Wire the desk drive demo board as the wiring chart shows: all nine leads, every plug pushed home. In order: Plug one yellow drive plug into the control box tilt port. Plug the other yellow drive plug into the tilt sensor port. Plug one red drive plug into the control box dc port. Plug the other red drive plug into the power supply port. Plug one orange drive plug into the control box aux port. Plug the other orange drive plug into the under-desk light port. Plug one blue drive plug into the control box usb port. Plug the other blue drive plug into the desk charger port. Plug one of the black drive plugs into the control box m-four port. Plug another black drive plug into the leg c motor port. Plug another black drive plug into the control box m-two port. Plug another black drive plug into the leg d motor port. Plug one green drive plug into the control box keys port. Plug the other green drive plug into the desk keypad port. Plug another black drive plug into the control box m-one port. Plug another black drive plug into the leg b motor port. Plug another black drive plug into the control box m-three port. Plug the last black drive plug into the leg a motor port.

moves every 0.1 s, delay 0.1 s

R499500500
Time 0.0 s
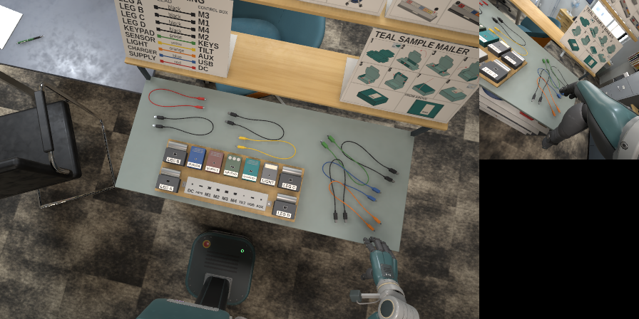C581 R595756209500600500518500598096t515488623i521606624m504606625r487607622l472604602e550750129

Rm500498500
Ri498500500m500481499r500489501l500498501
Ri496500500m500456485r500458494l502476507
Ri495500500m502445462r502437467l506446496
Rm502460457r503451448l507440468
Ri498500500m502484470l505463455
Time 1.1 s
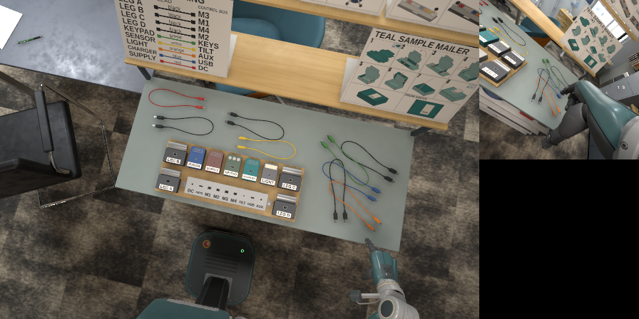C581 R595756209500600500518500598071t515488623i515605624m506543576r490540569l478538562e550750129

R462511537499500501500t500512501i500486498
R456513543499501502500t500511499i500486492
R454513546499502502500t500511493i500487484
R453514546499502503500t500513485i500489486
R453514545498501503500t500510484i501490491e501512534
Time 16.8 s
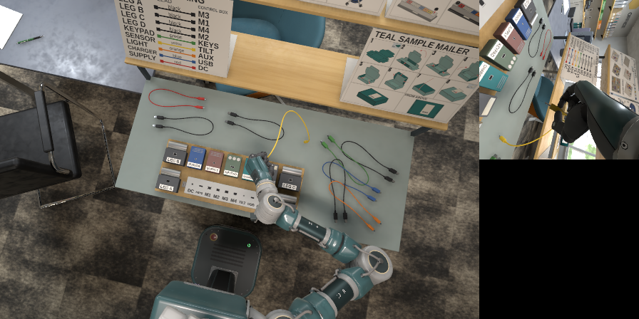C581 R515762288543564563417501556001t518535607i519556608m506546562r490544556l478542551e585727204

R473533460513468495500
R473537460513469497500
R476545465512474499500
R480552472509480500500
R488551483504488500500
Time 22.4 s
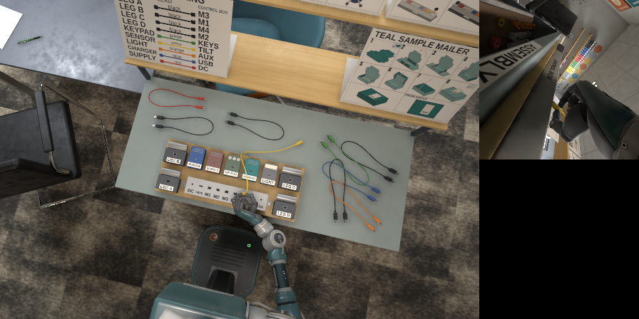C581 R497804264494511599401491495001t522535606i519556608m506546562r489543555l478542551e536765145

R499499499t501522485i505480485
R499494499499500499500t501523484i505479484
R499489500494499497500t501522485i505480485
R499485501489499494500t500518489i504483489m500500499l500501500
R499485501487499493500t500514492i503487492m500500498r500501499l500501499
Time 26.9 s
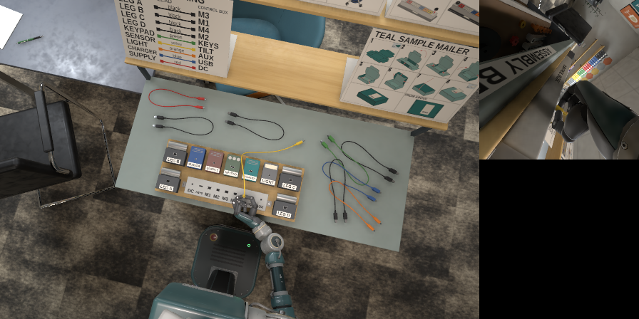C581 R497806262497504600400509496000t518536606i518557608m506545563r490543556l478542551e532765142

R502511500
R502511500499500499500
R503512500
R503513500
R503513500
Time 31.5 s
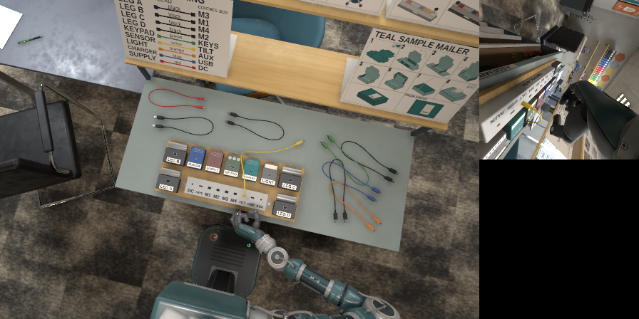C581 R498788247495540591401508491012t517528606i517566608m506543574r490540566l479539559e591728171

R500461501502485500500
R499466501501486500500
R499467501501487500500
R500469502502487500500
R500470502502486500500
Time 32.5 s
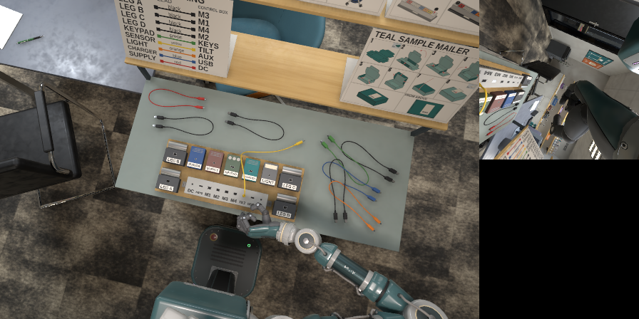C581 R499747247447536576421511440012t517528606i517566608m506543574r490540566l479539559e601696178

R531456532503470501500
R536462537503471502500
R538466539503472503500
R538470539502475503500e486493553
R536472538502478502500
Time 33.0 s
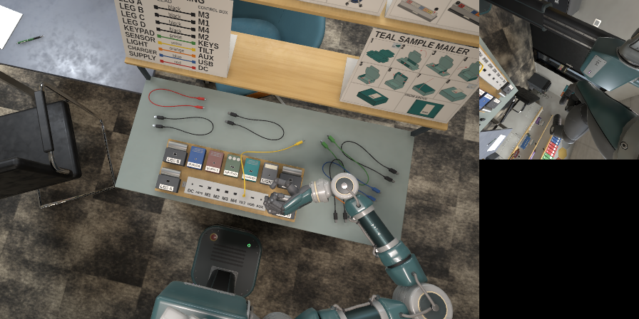C581 R516726262414532540462513409012t517528606i517566608m506543574r490540566l479539559e598692194

R530476532502483501500e483490543
R523480525501488501500e484491535
R513488514501494501500
R503495505
hold
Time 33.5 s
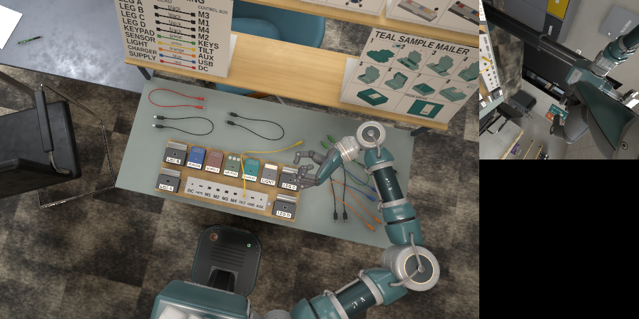C581 R531715276406530516488514402012t517528606i517566608m506543574r490540566l479539559e591687214

hold
R498500500
hold
B502503500
B508513500
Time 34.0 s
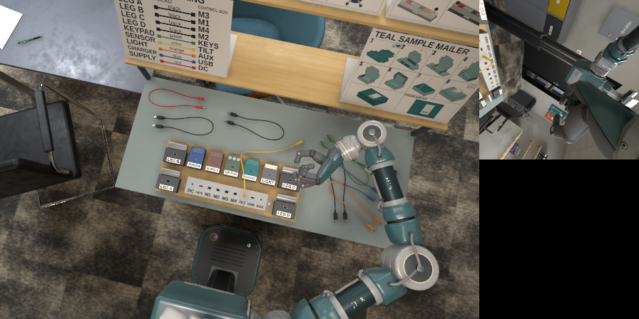C581 R531715276406530516488515402012t517528606i517566608m506543574r490540566l479539559e591687214

B516525501
B520532501
B518529501
B510517501
hold
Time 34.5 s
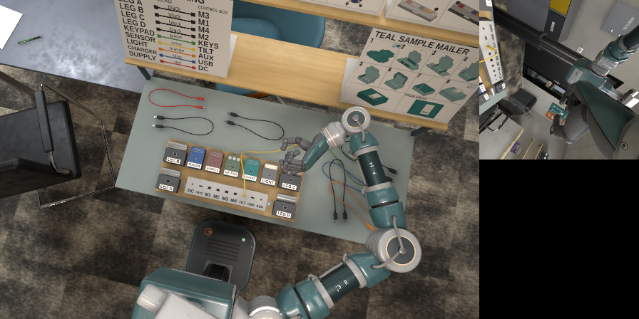C581 R520715287406530516488514402012t517528606i517566608m506543574r490540566l479539559e581687225

hold
hold
hold
hold
hold
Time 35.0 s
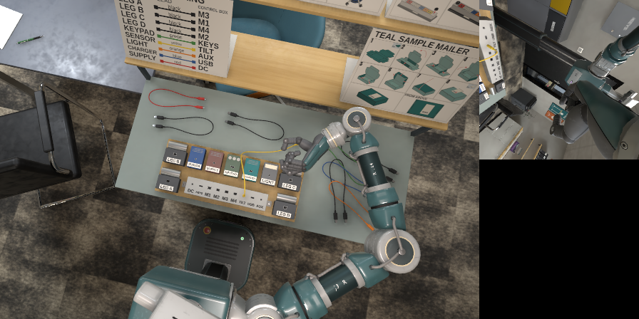C581 R522715285406529517487515402012t517528606i517566608m506543574r490540566l479539559e581687224

hold
hold
hold
hold
R498501500
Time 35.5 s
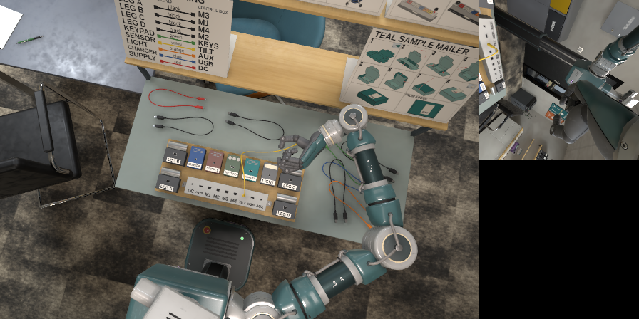C581 R520715286406529516488515402012t517528606i517566608m506543574r490540566l479539559e580687225

R497504500e499505501
R498510499e500511501
R498516498e500518500
R499521498e500522501
R499525499e499524501
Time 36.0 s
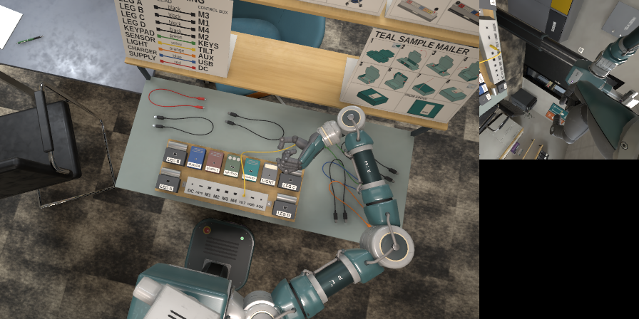C581 R520718286406530516488515402012t517528606i517566608m506543574r490540566l479539559e580691225

R499524499e500522501
R498522499e499523502
R498521499e500522501
R498523499e499524501
R498519499e500521500
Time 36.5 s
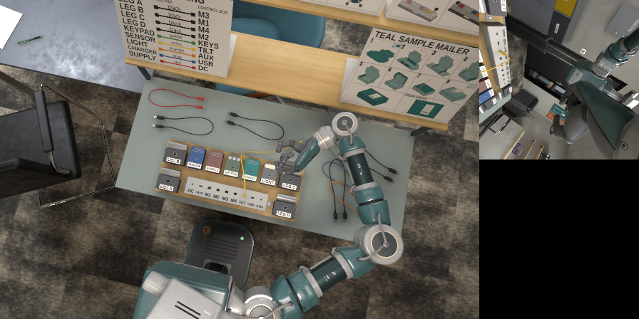C581 R520732286406530516488515402012t517528606i517566608m506543574r490540566l479539559e580703225

R498520499e500521500
R498521499e500523501
R499524499e500525500
R499524499e500525501
R499523499e500524501
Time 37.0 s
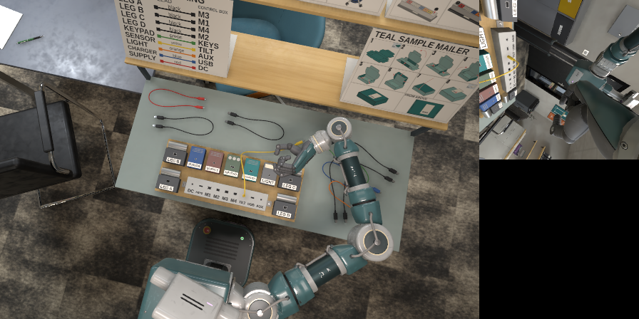C581 R520744286406530516488515402012t517528606i517566608m506543574r490540566l479539559e580715225

R498522499e500524501
R498522499e500524501
R498522499e500524501
R499518499e500522500
R499511499e500516500
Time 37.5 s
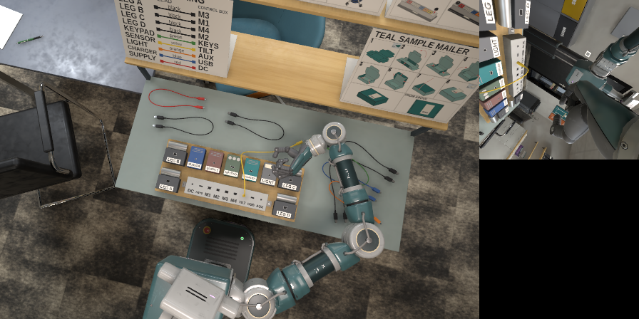C581 R520756286406529516488515402012t517528606i517566608m506543574r490540566l479539559e580727225

R498505499
R498501499
hold
hold
hold
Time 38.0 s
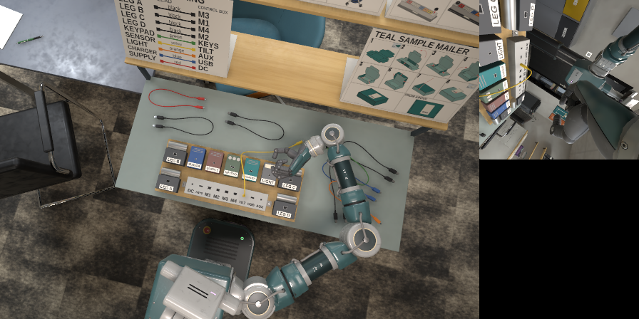C581 R520759286406529516488515402012t517528606i517566608m506543574r490540566l479539559e580731225

R513499512499499493500
R526498524497499486500
R525497523497499485500
R517498514498498487500e487488517
R513498508498498488500e487479515
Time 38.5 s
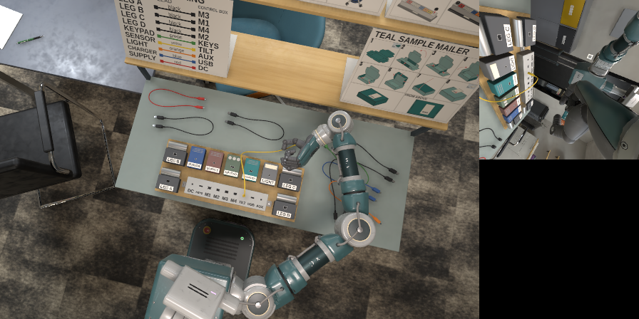C581 R529759294412545513492513401012t517528606i517566608m506543574r490540566l479539559e576728232

R512498508498498488500e482466516
R511498509499498488500e477459517
R513498509499498486500e470455519
R516499508499498482500e463455521
R519498506499497478500e463464519
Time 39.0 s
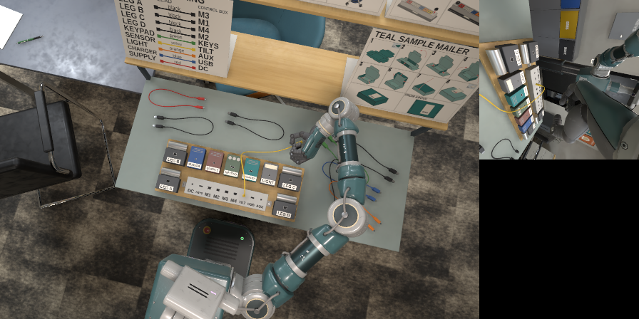C581 R537759299423563508498511401012t517528606i517566608m506543574r490540566l479539559e566711241

R520504508500495474500e470483518
R521514512500493470500e476502520
R518525514500493468500e482512519
R511535512501492467500e488514515
R504542509503491467500e491514512
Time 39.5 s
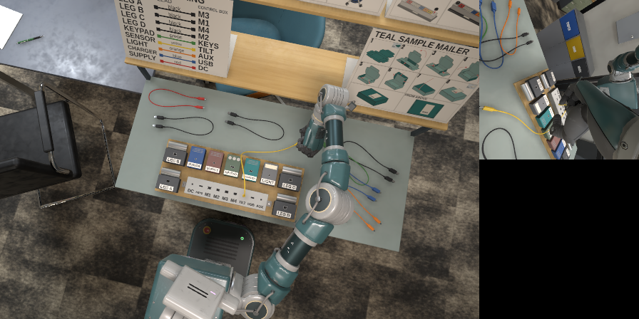C581 R549767305462592502513508401012t517528606i517566608m506543574r490540566l479539559e551702250

R499546508504490468500e492518511
R497549510505490469500e490526515
R497553515506489470500e485534519
R498556516506490473500e481540520
R498558514506492479500e482545517
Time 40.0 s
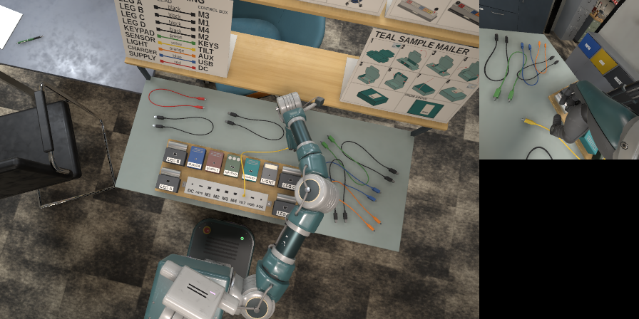C581 R552789311511599506533502405012t517528606i517566608m506543574r490540566l479539559e546713257

R498554508505495486500e488546511
R499546502e492540507
R500532499
R499515498
hold
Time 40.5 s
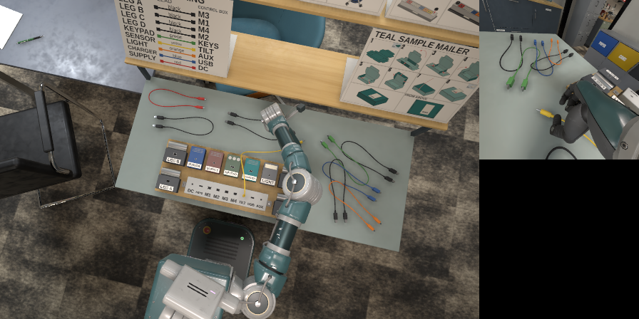C581 R553814316531594514540500408012t517528606i517566608m506543574r490540566l479539559e540732262

hold
hold
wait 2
R499499498
hold
hold
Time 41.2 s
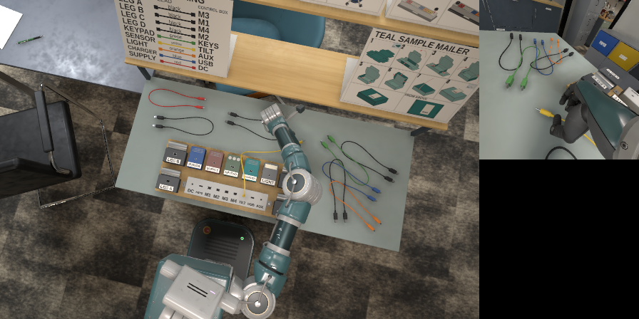C581 R552815315531594514540500408012t517528606i517566608m506543574r490540566l479539559e540732262

hold
R506512502500499499500
R513523505e494529501
R511528504e492533501
R505524502e491527500
R500516500e494521499
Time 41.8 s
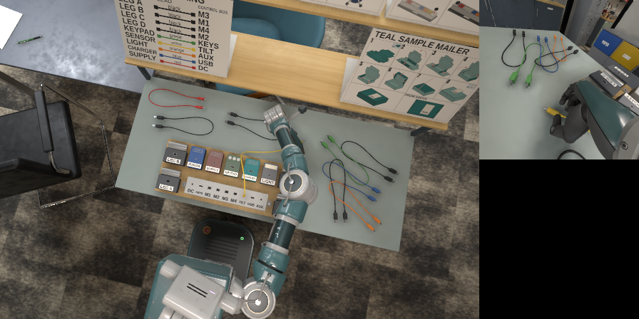C581 R556822317531594513541499409012t517528606i517566608m506543574r490540566l479539559e539740262

R499509498
R499503498
hold
hold
Rt500505500i501495500
hold
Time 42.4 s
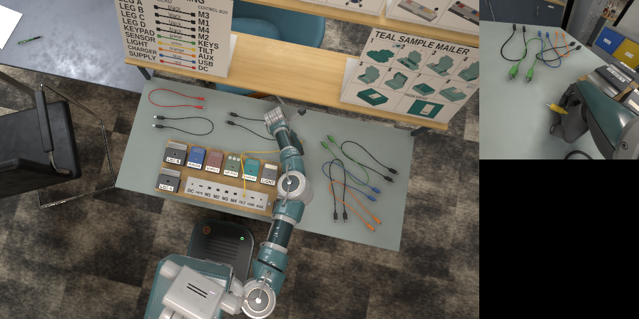C581 R557827317531594514541500409012t517528606i517566608m506543574r490540566l479539559e538745262

Ri501495500
Ri500495500
Ri500495500
Rt499502500i500495500
Rt500503500i500500501
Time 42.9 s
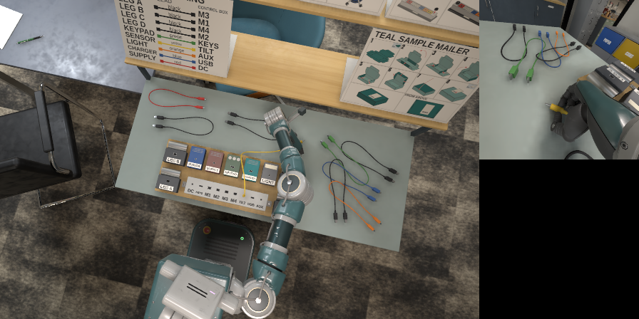C581 R557827317531594514541500409003t518533606i518559608m506543574r490540566l479539559e538745262

Rt501507497i502493496m500500499r500500499l500500499
Rt502516491i503485490m500500497r500500497l500500497
Rt503522486i505479484
R499498499t502517489i503483488m500500497r500500497l501501497
R499494499t502515492i503485491m500500497r500500497
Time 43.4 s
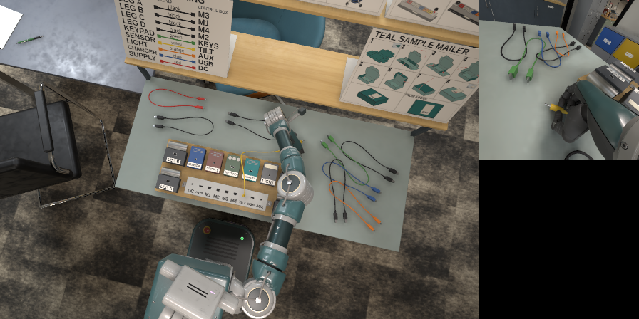C581 R557827317531594514541500409000t518536605i519556607m506544571r490540563l478539557e537746262

R499488499t501510496i502489495m500500497l501501498
R499483499t501509496m500500497r500500497l500500498
R499484498m500500497l500500498
Rt501510495m500500497r500501497l500500498
hold
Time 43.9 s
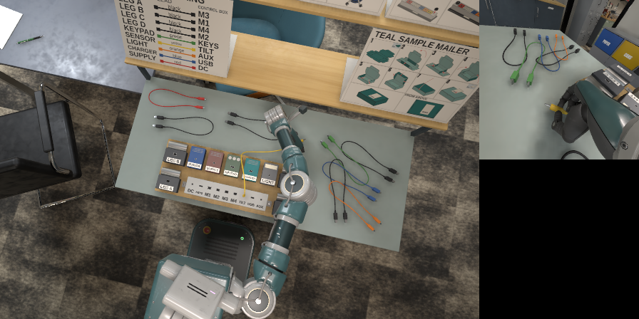C581 R557823317531594514541500409000t518535606i519556608m507544567r490540560l479540554e540741261

Rm500501498r500501498l500501498
hold
R496488496
R492469492499501501500m500501499r500502499
R488451488499508504500t501512494i502488493
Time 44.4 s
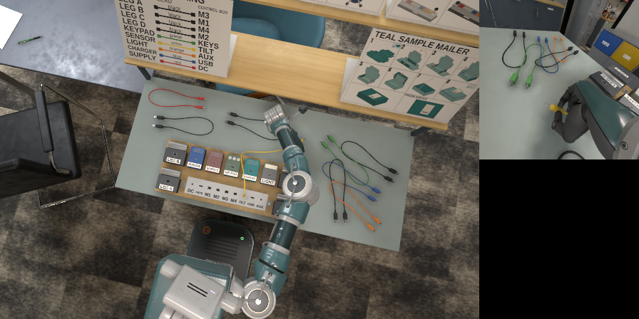C581 R556820317531594514541500409000t518535606i519556608m507545564r490541557l478541551e541740261

R486443485497517509500t502514492i503486491
R483443484496524514500t502516491i502484489
R478446486496528517500t503519488i501482487e506478495
R471454488497529518500t504521486i504481485e503478496
R465464491499530518500t504523485i504479484e505482494
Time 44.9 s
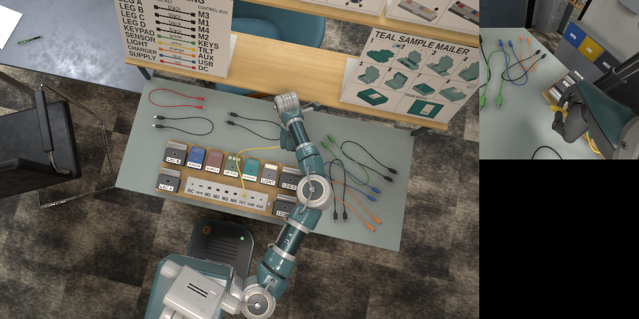C581 R548794310516599503512501401000t517535606i519556608m507545563r490543556l478541551e548726258

R461478492502530519500i505479484
R460488494504530519500
R461495495505530518500
R461499496507530517500
R461501496509530516500
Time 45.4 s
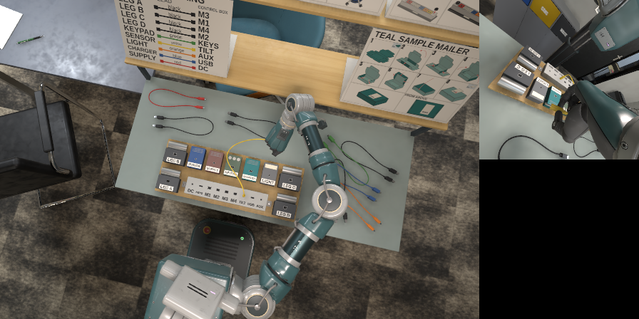C581 R526783307484598509455501411000t518536606i519556608m507545563r490543556l478541551e557721251

R461501495511530516500
R460500495513530515500e532506466
R460501494514530513500
R458501494515530511500
R457502494516530509500
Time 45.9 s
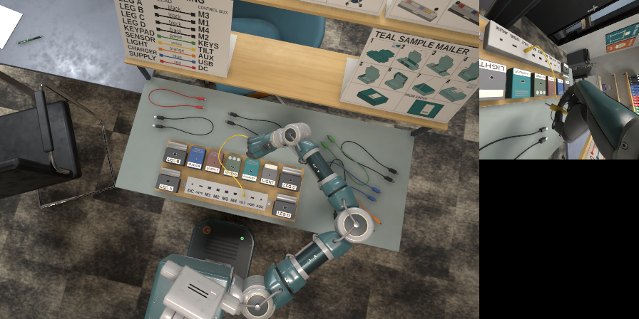C581 R507783306474589537419501441000t518536606i519556608m507545563r490543556l478541551e573723235

R462501494515526507500
R471501495512519505500
R477501497509514504500
R478501497508512503500t504521487i505480485l500501500
R475501494507510503500t503518488i504482487m500500499r499501499e458431523
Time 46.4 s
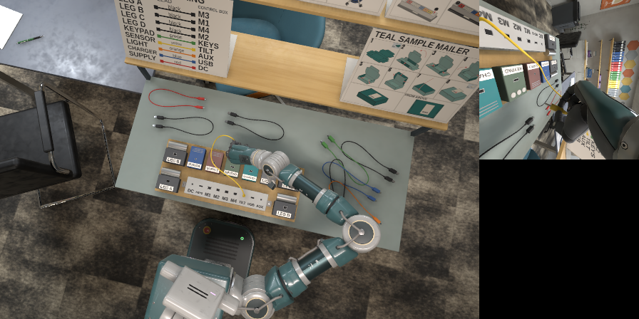C581 R490784305487574566402500481000t518536606i519556608m507545563r490543556l478541551e576717230

R479499495507509502500t502514492i503486491m500500498r499501498l500501499e449432523
R486498498507509501500t502513493m500500499e467466514
R491501499505509500500e488496509
R491502498504508499500t502511494i502489493r500500501e490500510
R489502498504507499500t502510495i502490494
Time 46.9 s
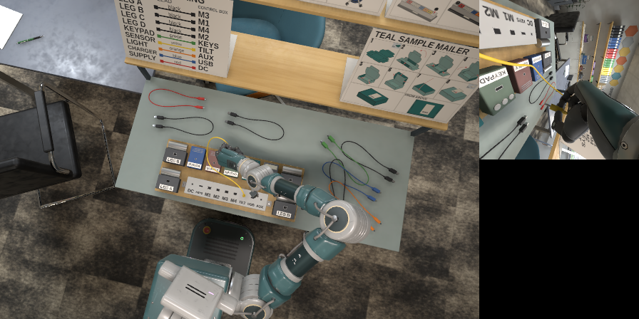C581 R482783304497567574400499497000t518535606i519556608m507545562r490543555l478543550e559693239

R485501498504507499500m500500501
R485501498505507500500l501499501
R486501497505507500500e484501512
R486501497505507500500e485504513
R473503497508512499500e466510526
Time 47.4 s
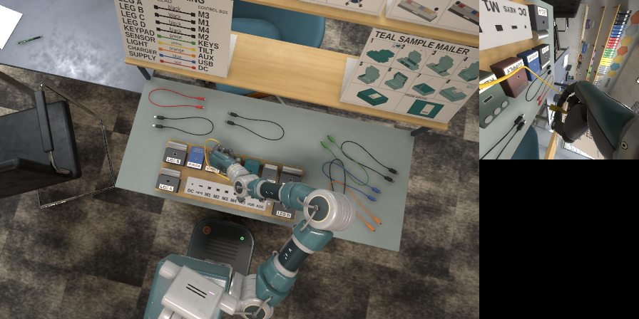C581 R477784304507561579400499510001t518535606i520556608m507546562r490543556l478542551e548691245

R456506497512520498500e444525542
R443512495513523496500t502512494i501488493e436549549
R438516493512520496500t502514492i501486491e440572543
R450522493509515497500t503517490i503485489e458580530
R470529494t503519489i504483488e480574515
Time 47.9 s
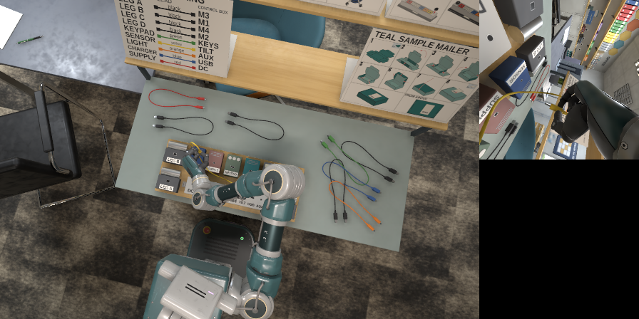C581 R453789302536544582408500540000t518535606i519555608m507546563r490543556l478542551e523709265

R487526497t503521487i505481486e497551506
R496514498t503523485i505479484
hold
Rt502519488i504482487
Rt502515492i503486491m500500498r500501498l500501499
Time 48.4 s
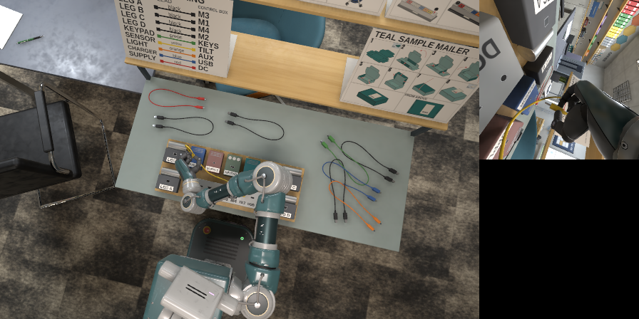C581 R449797301540542582410499544000t519536606i519556607m507546563r490543556l478542551e518731268

Rt501510495i502489494
R500503500500500499500i502490494m500500499r500500499
R501509500500500498500t501510495m500500501e502512499
R501513500500500498500e503516499
R501514500501500498500e504517499
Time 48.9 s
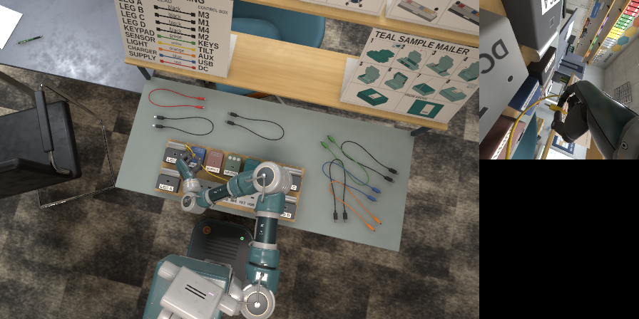C581 R449799302540541582410501544001t519535606i520556608m507546562r490543555l478543550e518732268

R500513499e502519498
R499510499500500499500e504515498
R499508499e505513498
R499507499e506515497
R500505499r500500501l500499501e505513497
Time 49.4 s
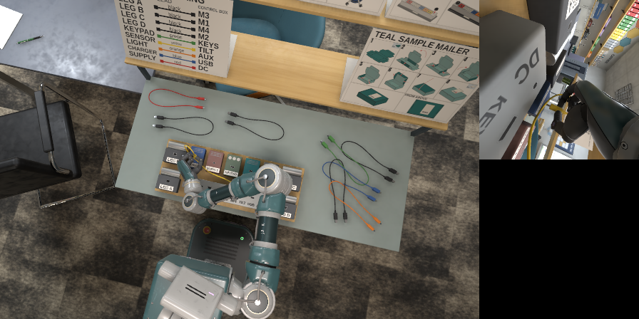C581 R449805302541540582410502544001t519535606i520556608m507546562r490543555l478543550e520741268

Rt502511494i502488492
Rt502514492i502486490
Rt502516491i503484489
Rt502518489i504483487l501500500
R499501498502500499500t503522487i504480485e500506499
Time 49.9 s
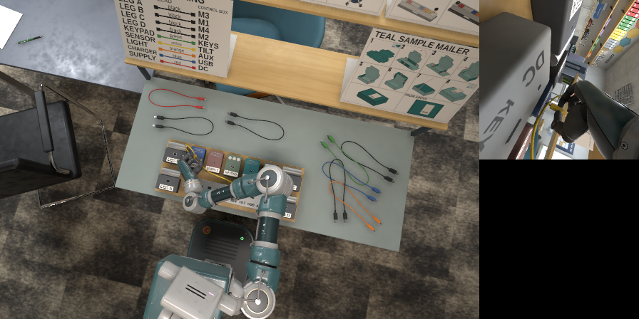C581 R449806302541540582410502544000t519535606i519556608m507546562r490543556l477542551e521744267

R499502497506500497500t503522486i505479484e499516497
R498502495509500496500e499521496
R498502495510500495500e499525494
R498502496508500496500e501522494
R499502497e503516495
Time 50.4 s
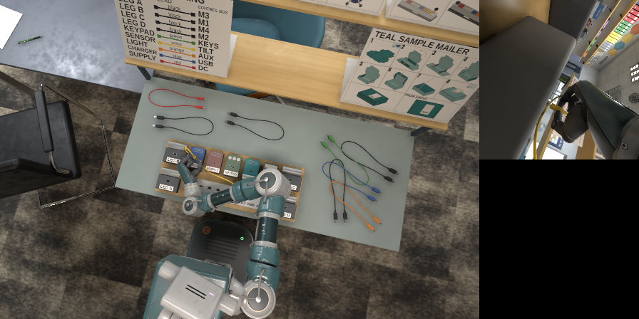C581 R449806301543528586410502544000t519536605i519556607m507546562r490543556l478542550e521751265

R500503498501500499500e505511496
R501504498e506511495
R501504498e506511495
R501504498e506511495
R501505498e506511495
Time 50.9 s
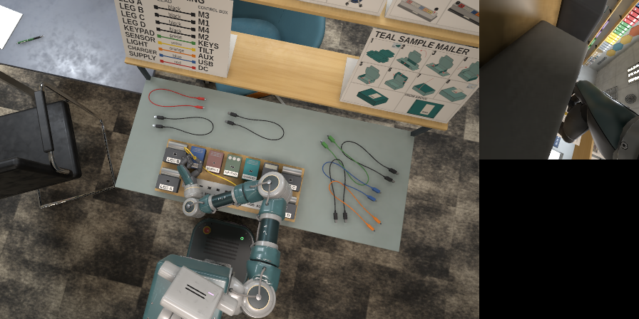C581 R449807300543525587410502544000t519536605i519556608m507546562r490543556l478542550e523758263

R501506498e506511494
R502507498e505511494
R502507498e505511494
R502508498e505511494
R502509498e504512493
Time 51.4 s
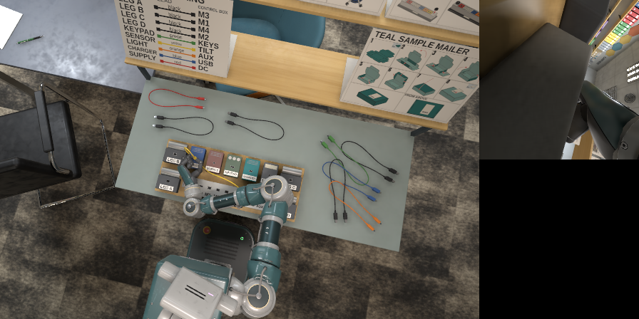C581 R449807300543525587410501544000t518536605i519556608m507546562r490543556l478542550e525763260

R502510498e504513493
R502511498e504513493
R502511498e504512493
R502512497e504512492
R502513497e503511493
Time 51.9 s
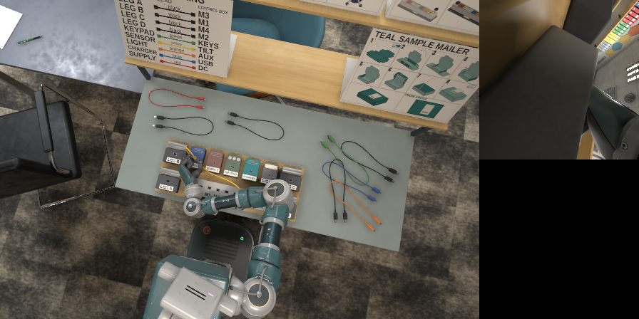C581 R449808300543525587410501544000t517536605i519556608m507546562r490543556l478542550e527768257

R502513498
R502513497t505521486
hold
hold
hold
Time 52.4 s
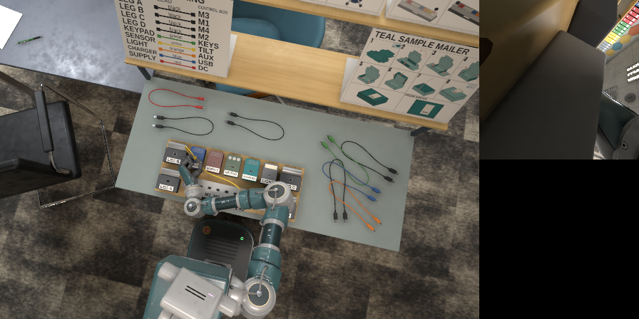C581 R449810300543525587410501544000t514537605i518557608m507546562r490543556l478542550e528771256

hold
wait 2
R501504499499500499500t504512493i503486492
R500500500500500500500t500501499i500498499
R499498500t500499500i500501500
R499498499t500499500i500501500
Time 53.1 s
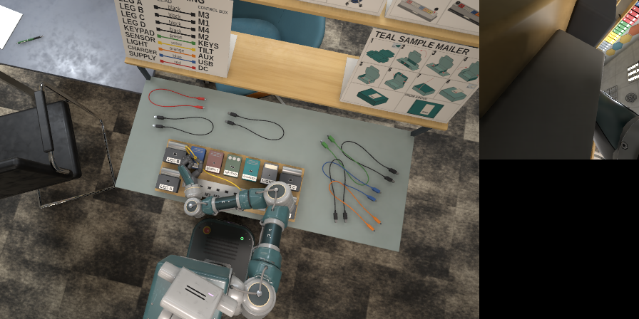C581 R449810301543526587410500544000t514536605i518557608m507546562r490543556l478542550e528771256

R497498495t500498500i500501500
R495497491t500497501i500502500
R492496484497500501500t500492500i499508499m500499504r500499502l500499501
R489493479494500502500t502494501i499507499m500498507r500498506l501498505
R486490473490500504500m500499508r500499504l500499504e492503500
